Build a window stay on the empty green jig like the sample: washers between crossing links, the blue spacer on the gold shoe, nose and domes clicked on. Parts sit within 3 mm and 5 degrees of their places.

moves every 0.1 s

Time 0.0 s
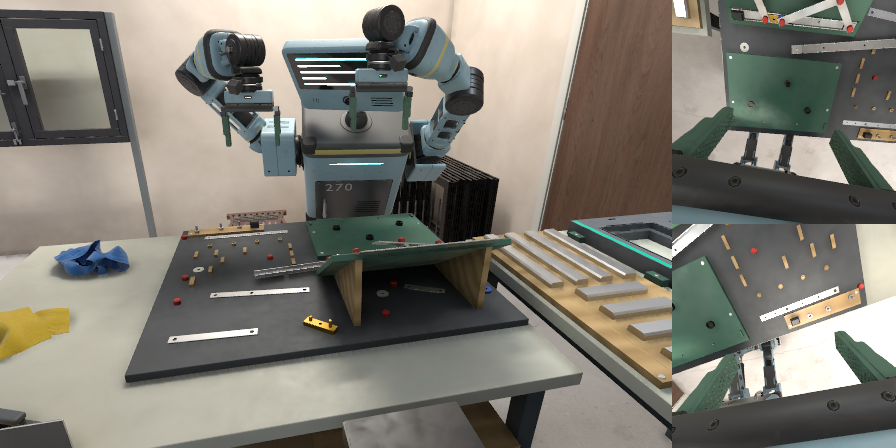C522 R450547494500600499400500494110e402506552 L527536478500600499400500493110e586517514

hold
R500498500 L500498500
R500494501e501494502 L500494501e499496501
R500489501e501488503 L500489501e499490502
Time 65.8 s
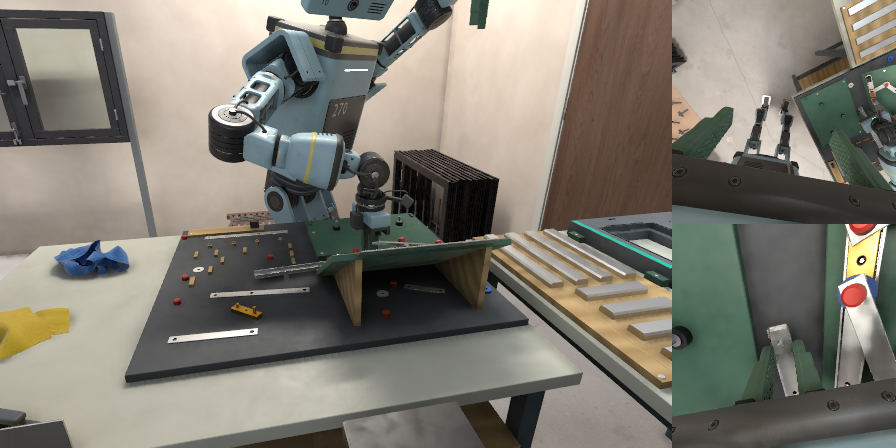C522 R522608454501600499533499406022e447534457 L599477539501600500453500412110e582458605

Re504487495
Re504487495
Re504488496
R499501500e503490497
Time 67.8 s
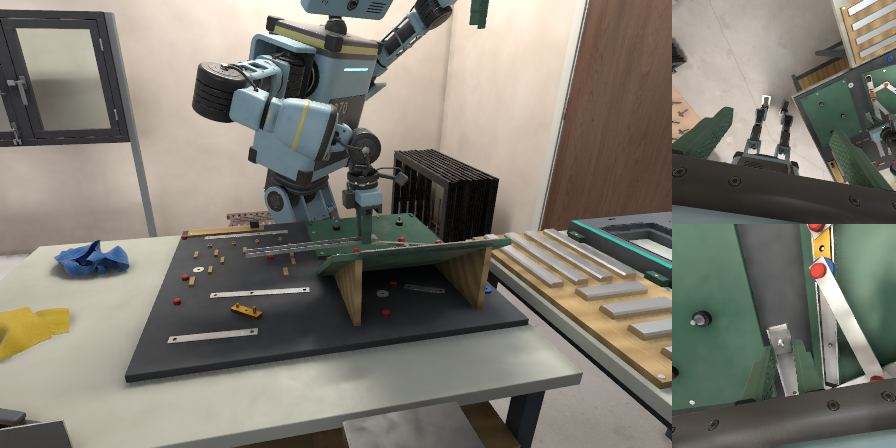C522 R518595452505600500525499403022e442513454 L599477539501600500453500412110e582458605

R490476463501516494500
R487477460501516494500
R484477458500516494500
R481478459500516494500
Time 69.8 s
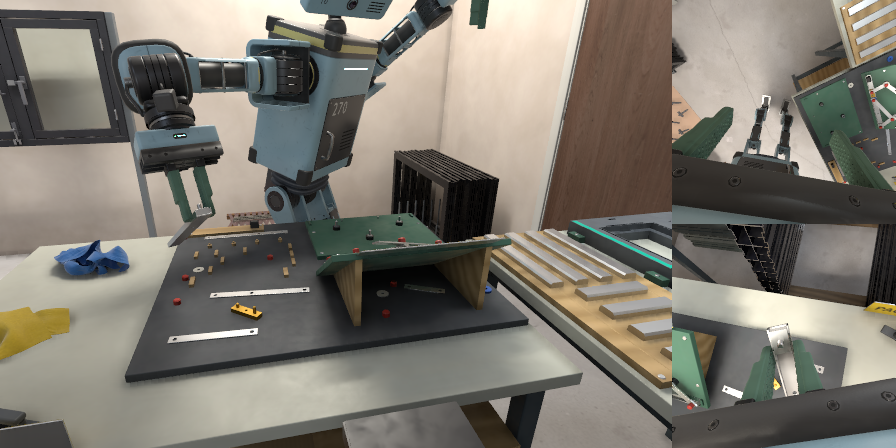C522 R449551379530584455416501446022e406505476 L599477539501600500453500412110e582458605

R451483486494516497500
R451484489494516497500e489501513
R451484492494517498500e489501514
R451484494494517498500
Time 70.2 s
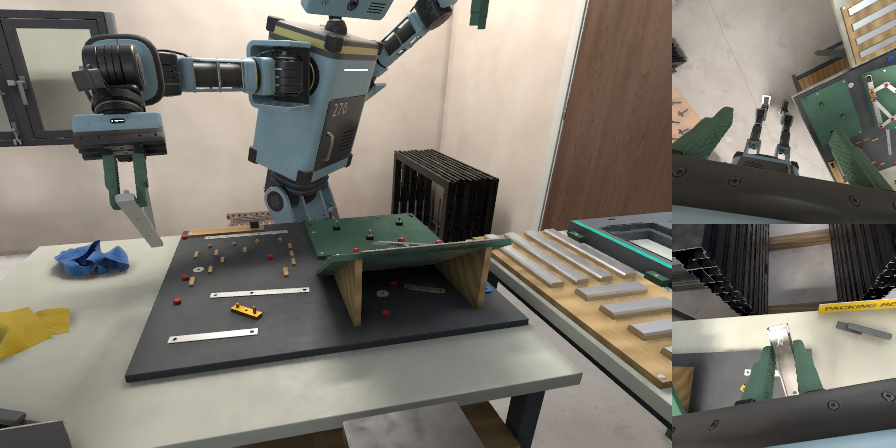C522 R427544374520578441405500468022e401505482 L599478539501600500453500412110e582459605

R452484496493517498500
R452487499493517499500
R455489502494516500500
R458492504494516500500
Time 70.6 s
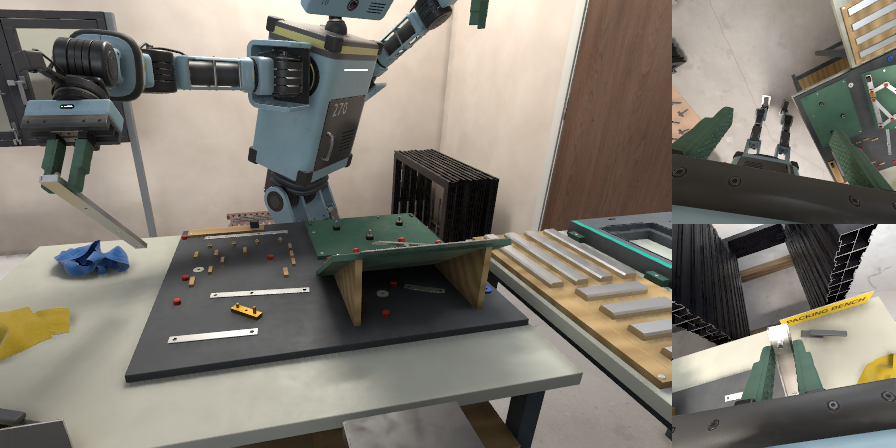C522 R407539374506571430400501493022e396504489 L599477539501600500453500412110e582458605

R469499505495512500500
R482504505497508500500
R493504503
hold
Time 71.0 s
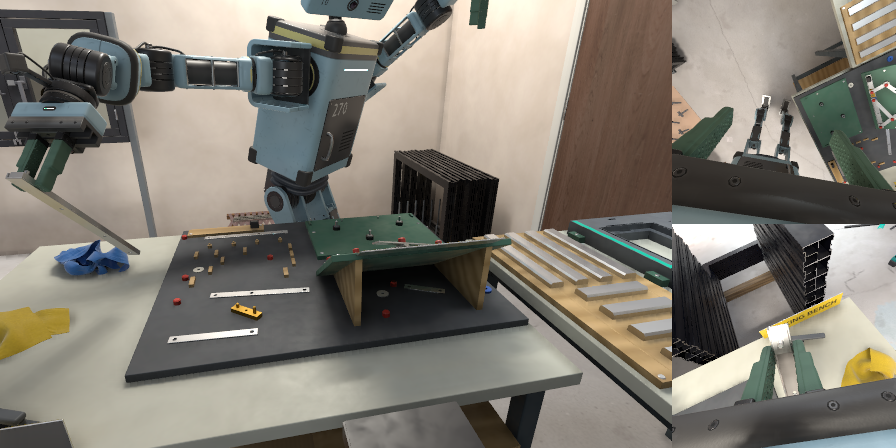C522 R397539376496567426400501506022e394503493 L599477539501600500453500412110e582458605

R501500500500500500500
hold
hold
R500495501
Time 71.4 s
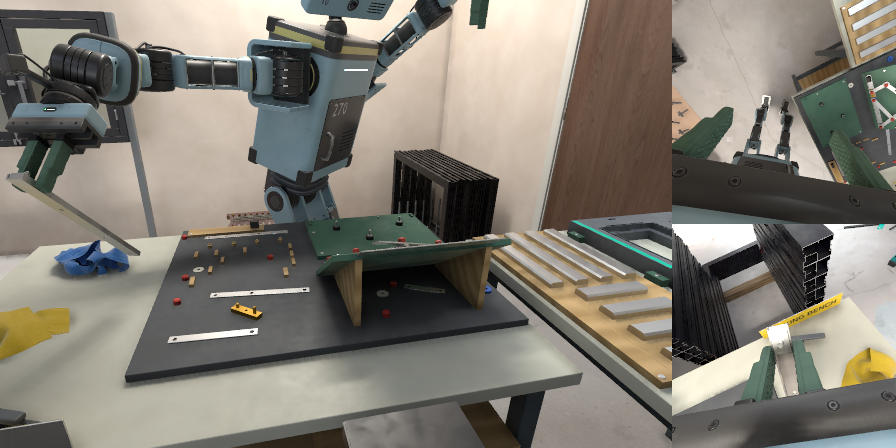C522 R397539375496567426400501506022e394503493 L599477539501600500453500412110e582458605

R500490500
R500492500
hold
hold
B500500501
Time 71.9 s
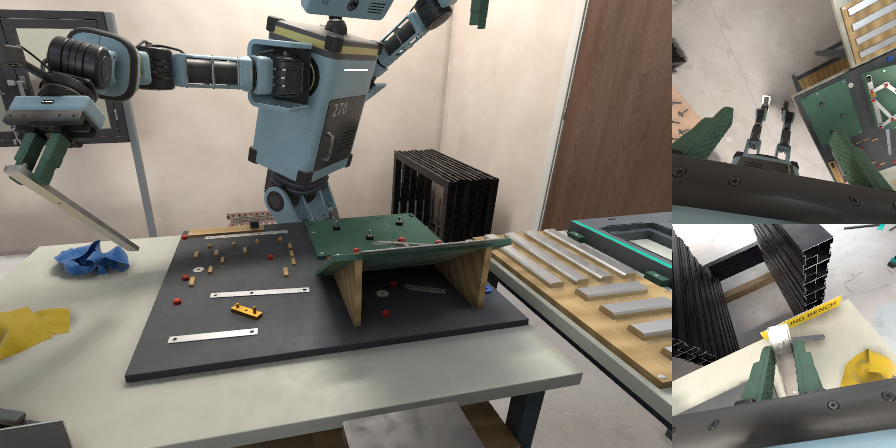C522 R397537375496567426400501506022e394502493 L599477539501600500453500412110e582458605

B501499508
B503497522
B506495538
B509494552
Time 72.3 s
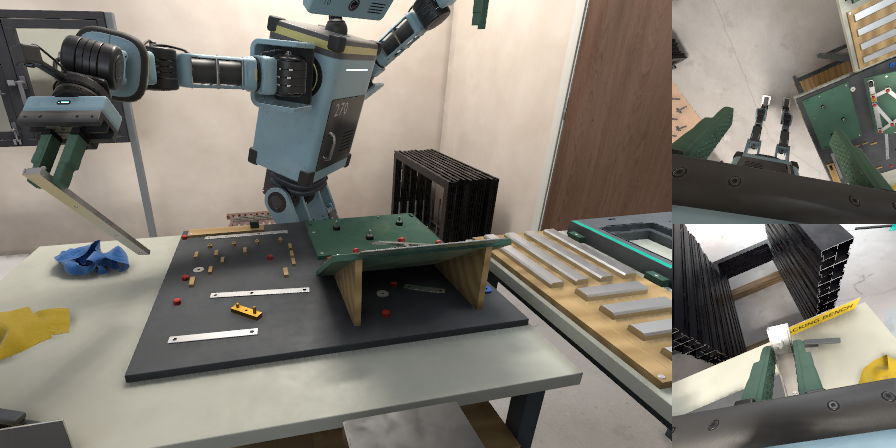C522 R411537369501567425400501500022e401502486 L602477544501600500458500409110e582458609

B510493562
B511492568
B511492570
B511493568
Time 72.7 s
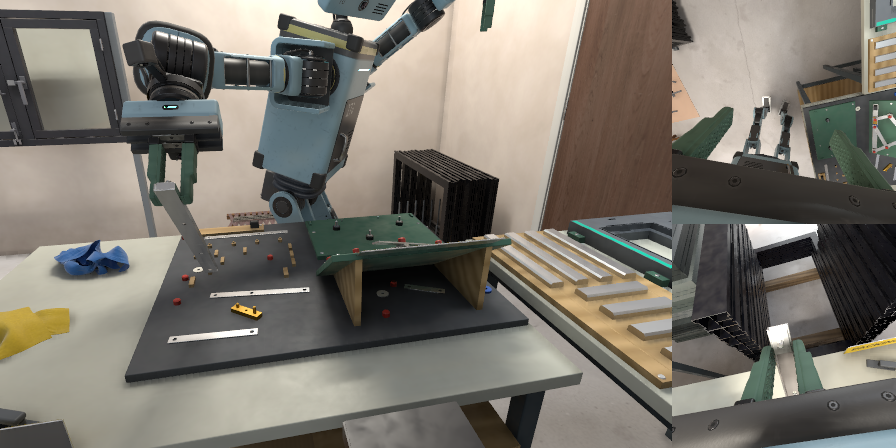C522 R460537352515567427402501480022e427502465 L613477562501600500477500403110e580458622

B510493561
B508494552
B506495539
B503497523
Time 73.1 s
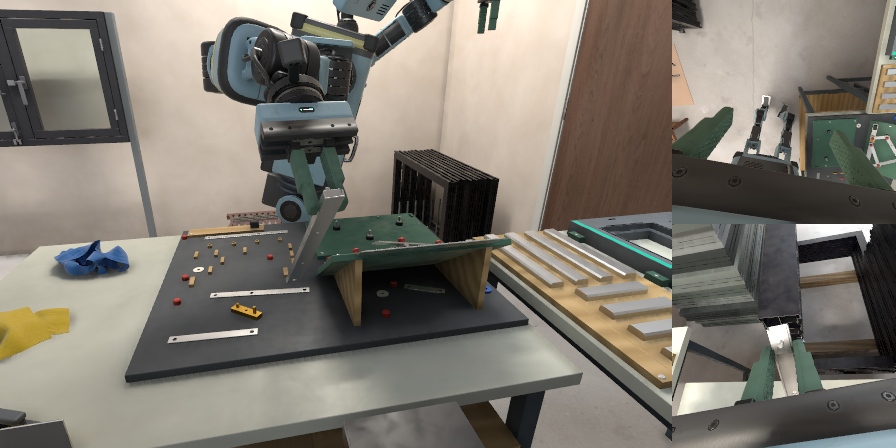C522 R502537347526567430406500465022e450502453 L618478578501600500493500400110e576458632

hold
hold
hold
hold
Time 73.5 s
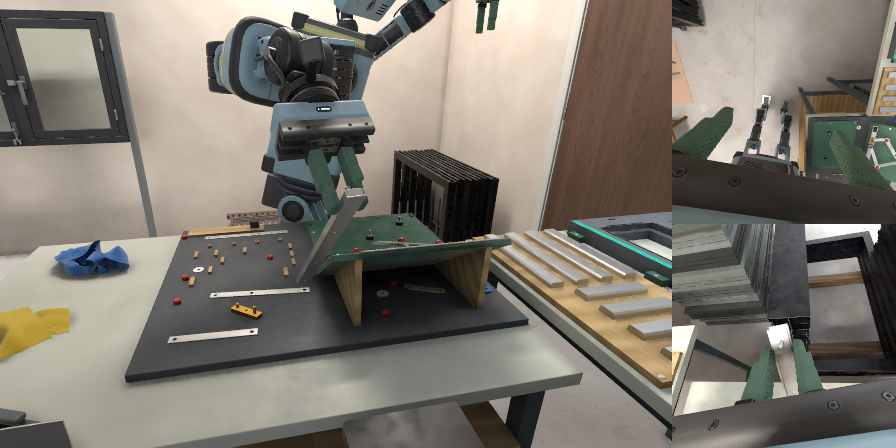C522 R504537347528567431407501464022e452502452 L618477580501600500494500400110e575458633

hold
R499504495500501500500
R495509489501503500500
R489517483501508500500
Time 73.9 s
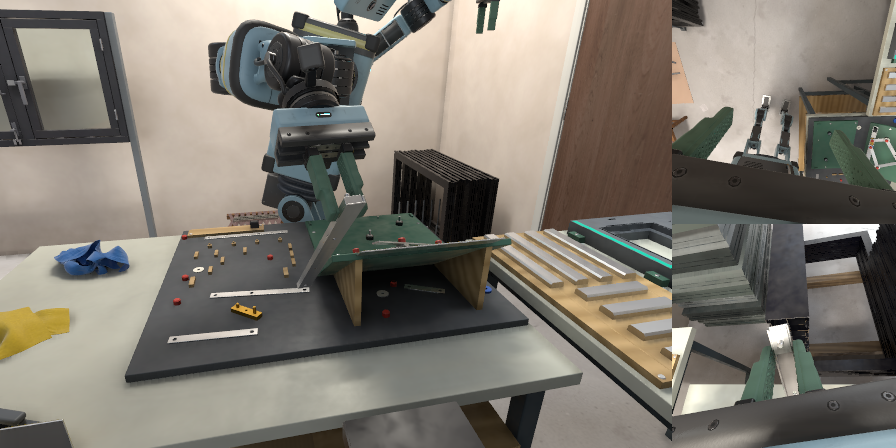C522 R503539344526567430406501465022e453503451 L618477580501600500494500400110e575458633

R484525478501512501500
R480528476501513501500
R480527477501512500500
R485523484501510500500
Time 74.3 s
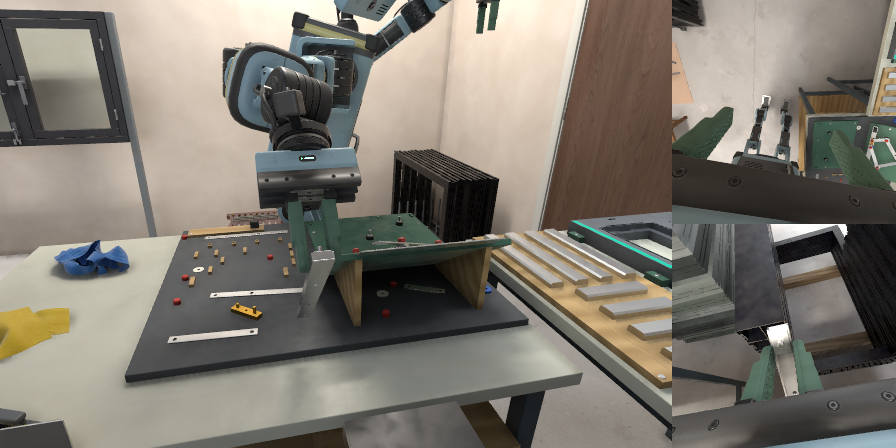C522 R496550334514568428402501483022e461506446 L618477579501600500494500400110e575458633

R491516491501506501500
R495508497501503501500
R498502500
hold
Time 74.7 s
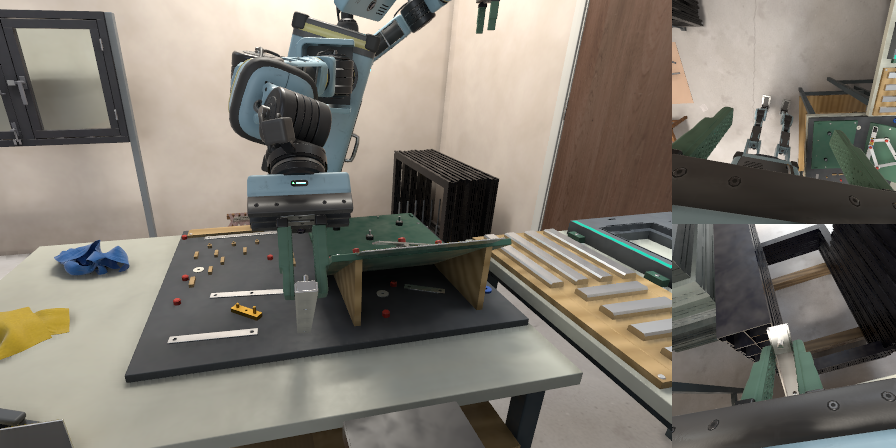C522 R493555332509568428401501488022e464507445 L618477580501600500494500400110e575458633

hold
hold
Re501496500
Re502490499
Re503487499
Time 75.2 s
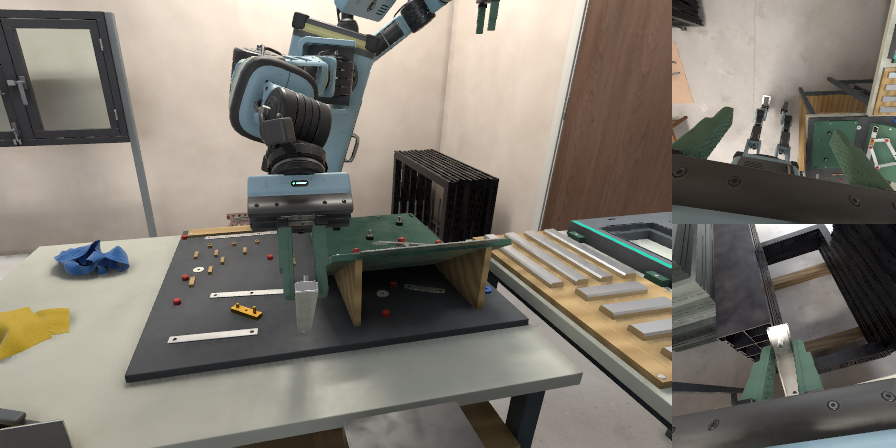C522 R493555332509568428401501488022e465505444 L618478579501600500494500400110e575459633

Re504487499
Re505488499
hold
Re502495499
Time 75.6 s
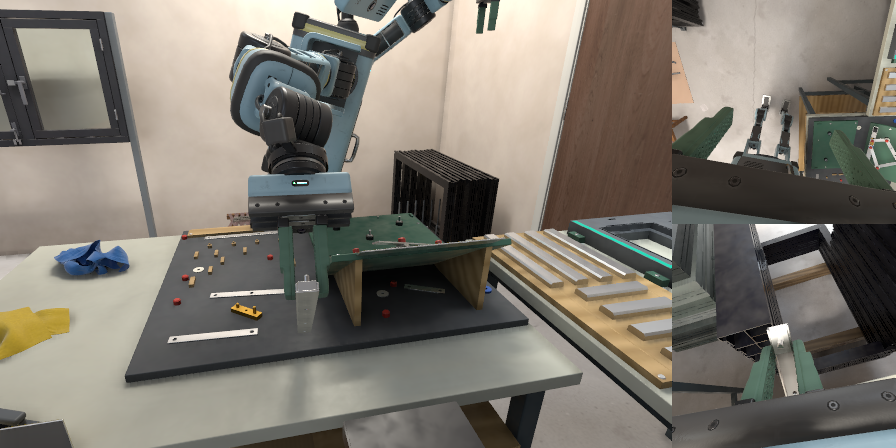C522 R493555332509568428401501488022e466501444 L618477580501600500494500400110e575458633

R499500500
hold
hold
R516499504
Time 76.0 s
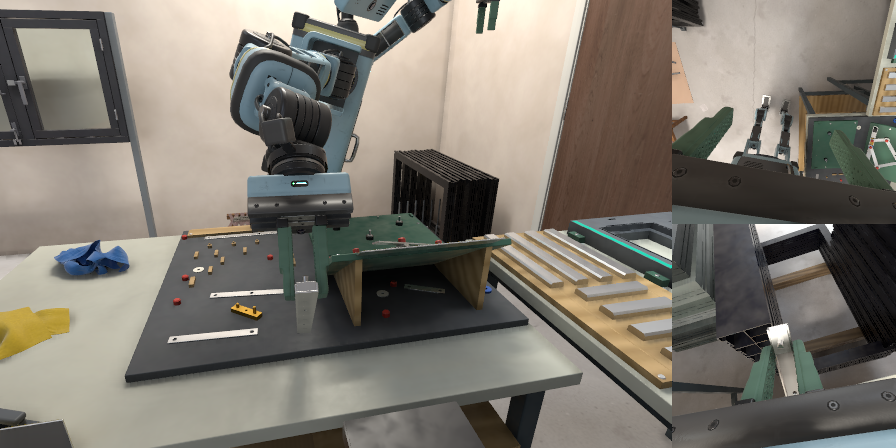C522 R493555332509568428401501488022e467500444 L618477579501600500494500400110e575458633

R534499508500499499500
R546499510
R548499511501498500500
R550500511501498500500
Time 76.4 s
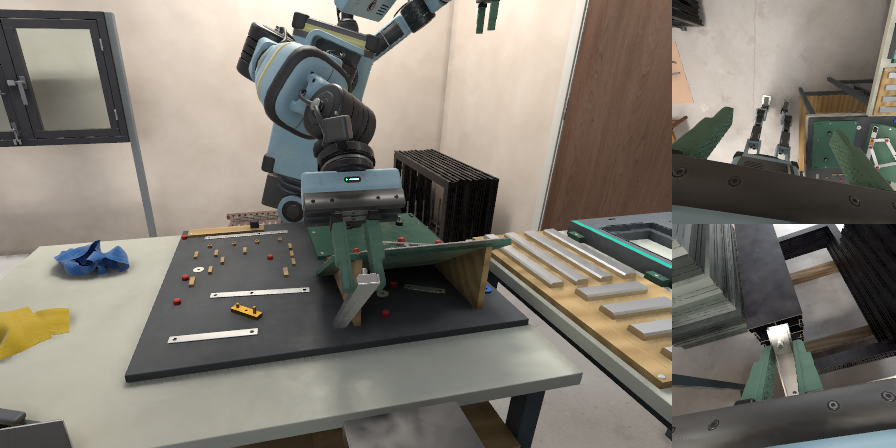C522 R511555336511568428401501487022e472498442 L618477580501600500494500400110e575458633

R549499510500498500500
R550499511500498500500
R549499512500498500500
R548500514500498500500
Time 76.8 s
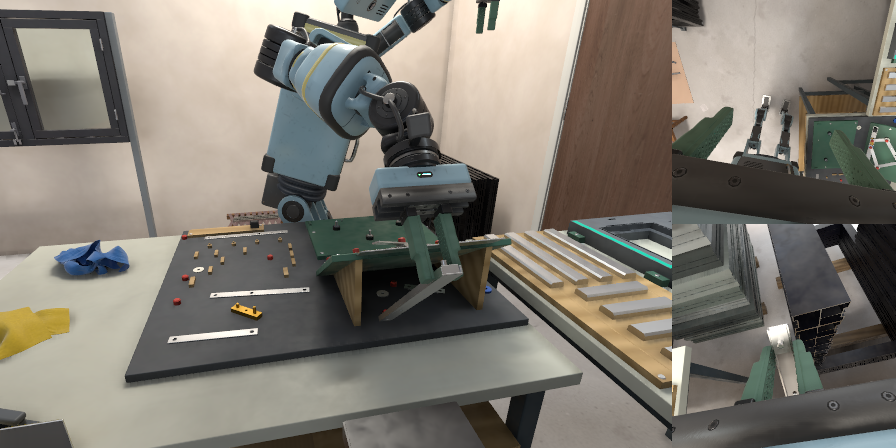C522 R529554339512568428401501484022e480499439 L618477579501600500494500400110e575458633

R548500516500498500500
R546499519500498500500
R543499524
R534499532500499500500
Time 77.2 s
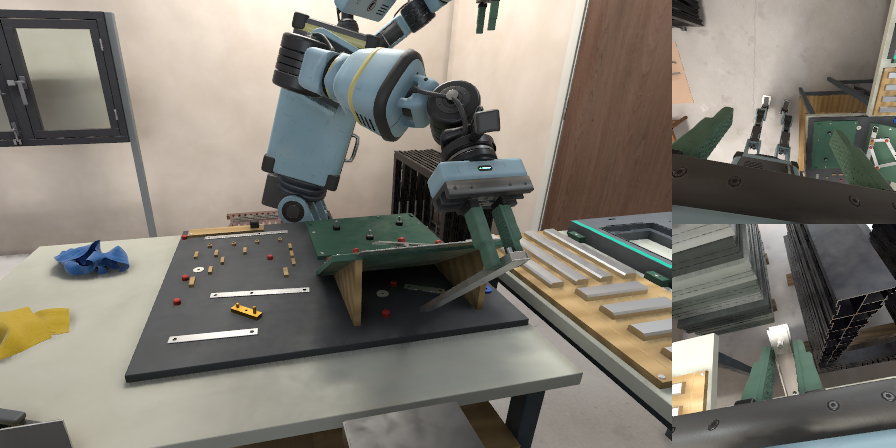C522 R552554348514568428402501482022e487502438 L618477579501600500494500400110e575458633

R526500541501498500500
R512499546e485495503
R502501547e481495504
R496513541506500501500
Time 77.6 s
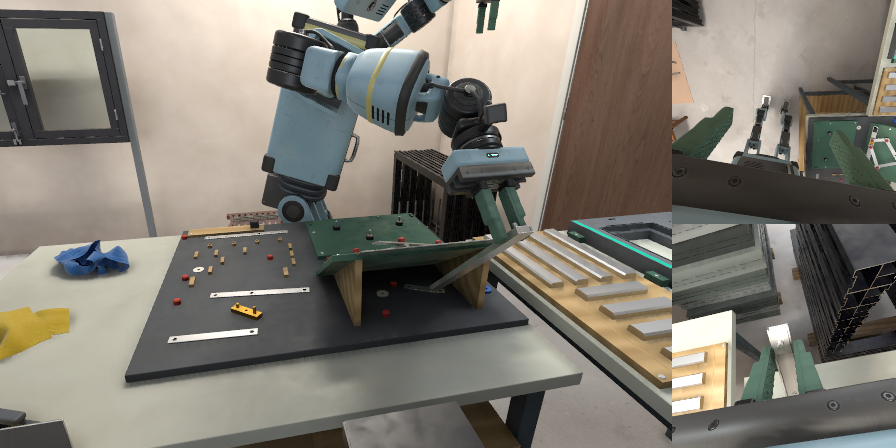C522 R559554367516568428402501480022e483500439 L618477580501600500494500400110e575458633

R494524534512500502500
R494523525511500502500
R495515518507500502500
R497507510
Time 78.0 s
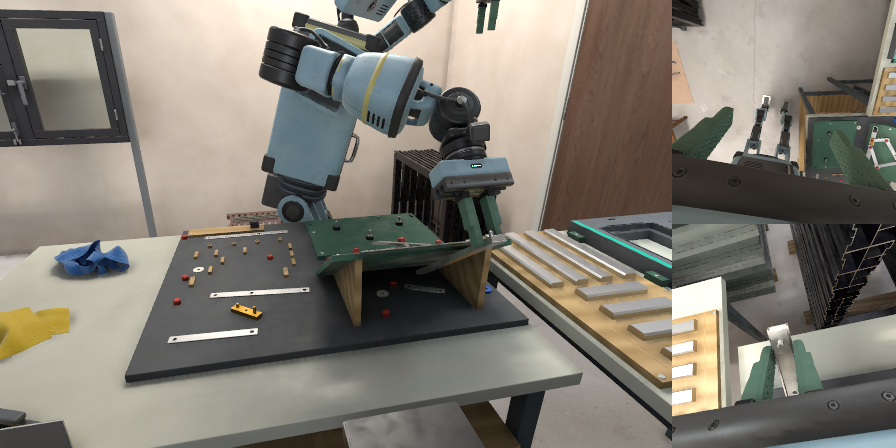C522 R557563378514577438402502480022e481499439 L618477579501600500494500400110e575458633

R499501504
hold
hold
R500502497499500500500
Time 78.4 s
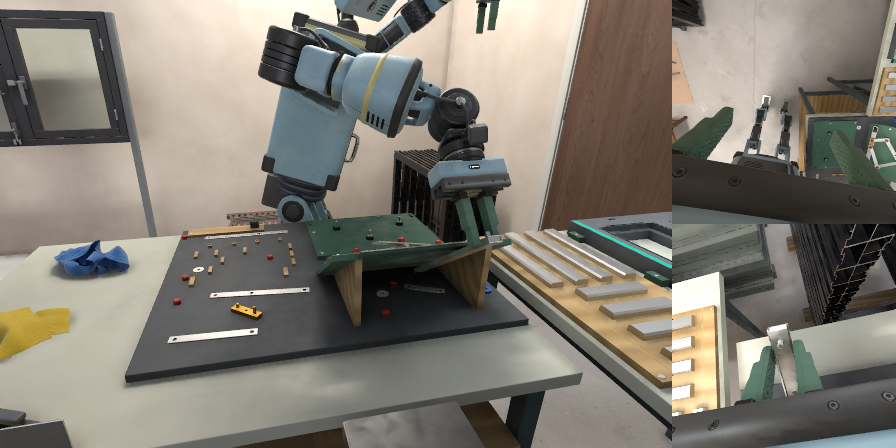C522 R557563379514578439402501480022e480499439 L618477580501600500494500400110e575458633

R501504495498500500500
R501504494497500500500
R501503495497500500500
R501502498497500499500
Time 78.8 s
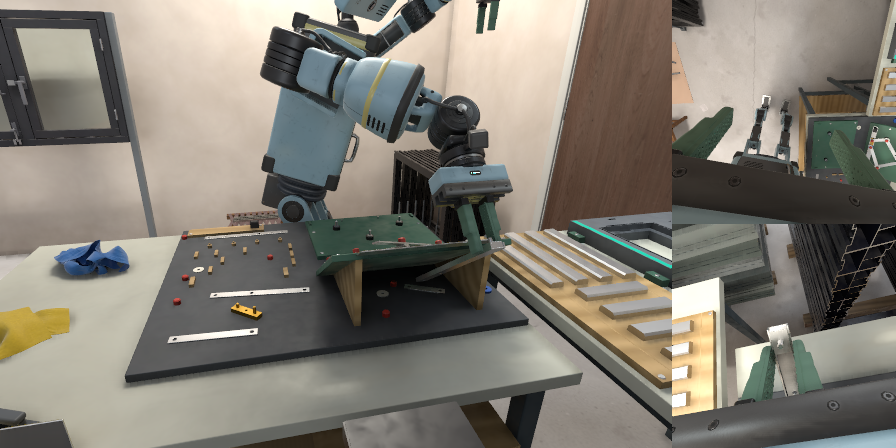C522 R557565377514575435402501480022e482499439 L618477579501600500494500400110e575458633

R500499500497500499500
R498495502496500499500
R497490502493500499500
R494482500488500498500
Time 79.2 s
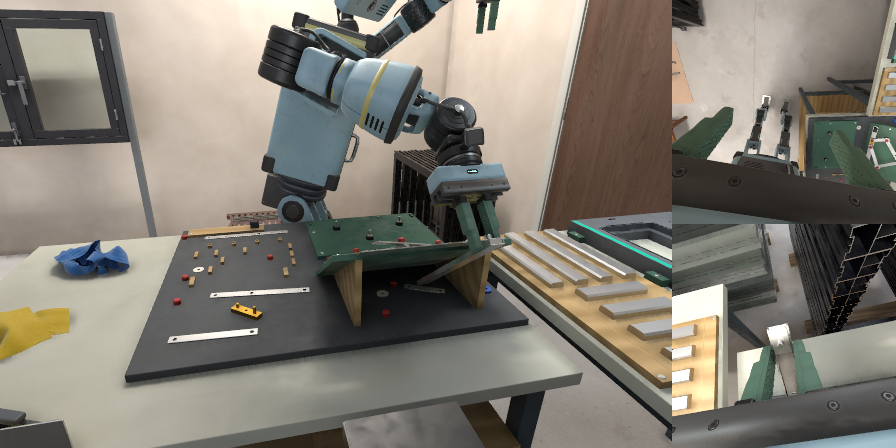C522 R557564377515572432402501480022e480498439 L618477580501600500494500400110e575458633

R492477498485500497500
R494476497484500496500
R498477496483500496500
R501479496484500496500
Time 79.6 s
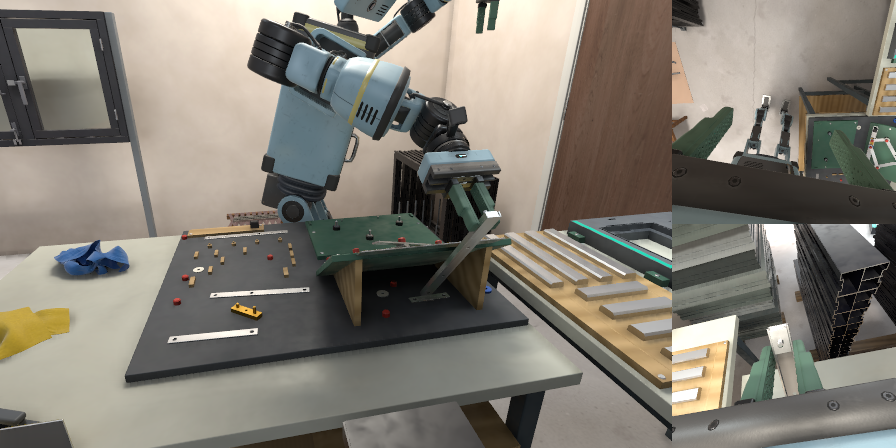C522 R555553376518551416402501480022e476496441 L618477580501600500494500400110e575458633

R502481494485500497500
R503488486489500498500
R505496479495500499500
R505499479498500499500
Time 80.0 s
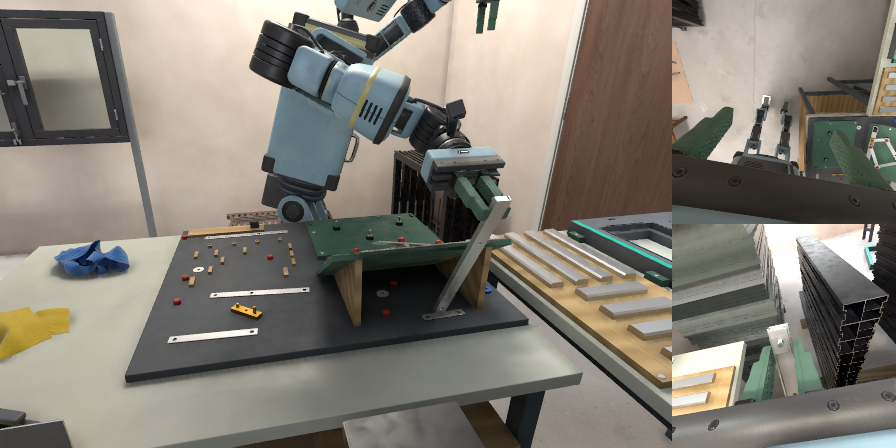C522 R556548370519536409402501480022e477497440 L618477580501600500494500400110e575458633

R504499485
R501499493499500500500
R500499498
hold
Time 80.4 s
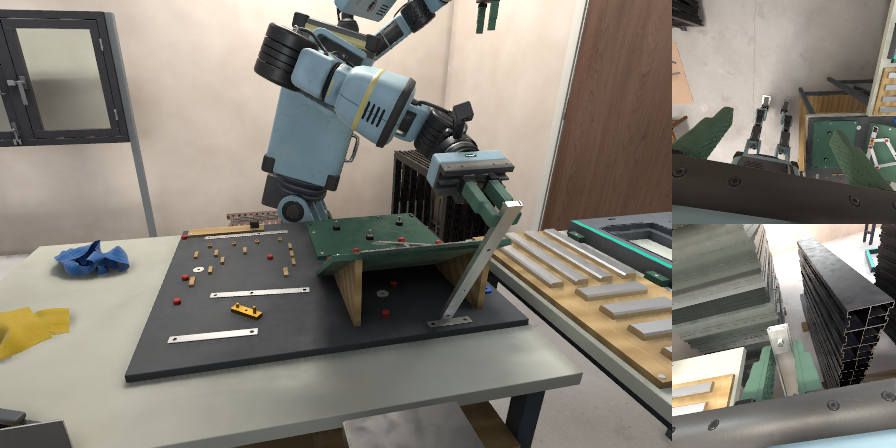C522 R557548366519535408402501480022e479498440 L618477580501600500494500400110e575458633

hold
hold
hold
Re503493500
Re506488500
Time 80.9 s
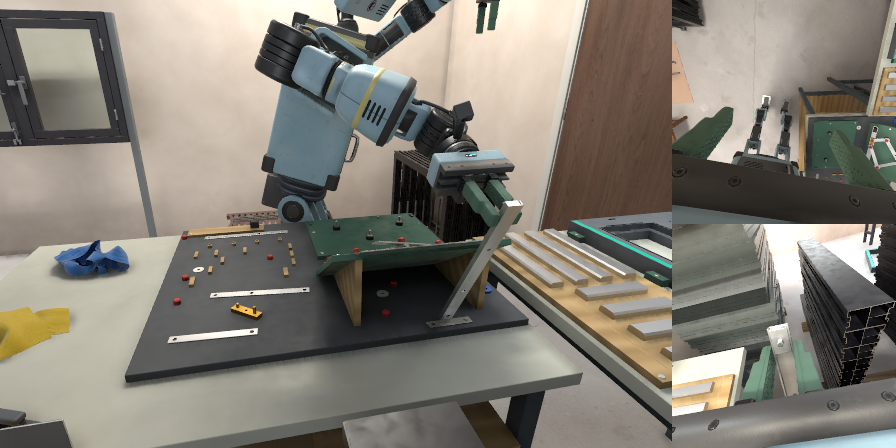C522 R557548366519535408402501480022e480497440 L618477579501600500494500400110e575458633

Re507487500
Re508488500
Re507488501
R499500500e507488501
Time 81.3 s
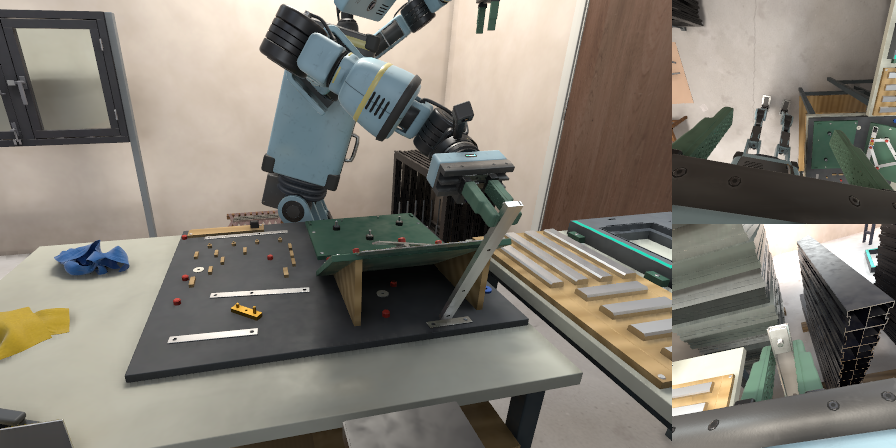C522 R557548366519535408402501480022e483492440 L618478580501600500494500400110e575458633

Re508488501
Re508487501
Re510489501
Re510487502
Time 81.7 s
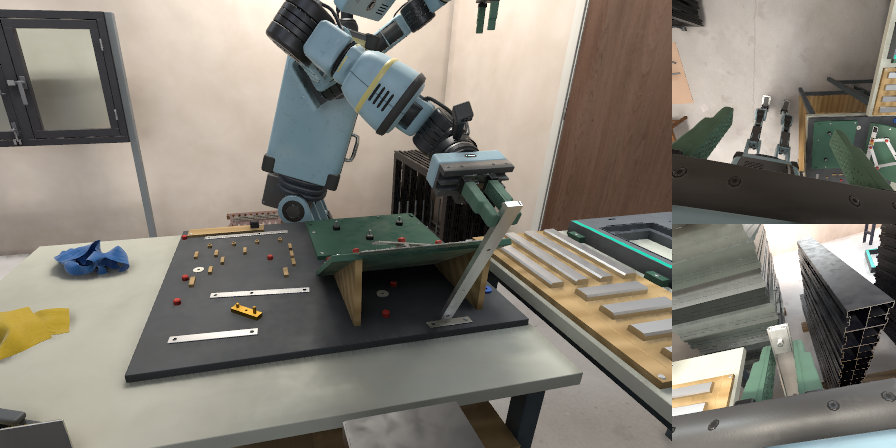C522 R557548366519535408402501480022e486486440 L618477580501600500494500400110e575458633

Re511487502
Re511488502
R499500500e512487503
Re514485504
